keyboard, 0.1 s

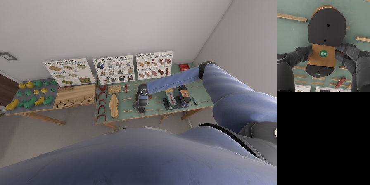R 14 902 355, -6 96 27, -97 1 -25, 55, tips 0 -39 176, 15 38 177, -15 40 178. Base. Camera 943, 0 87 49, 100 0 0

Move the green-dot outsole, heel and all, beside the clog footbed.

> f5 x15
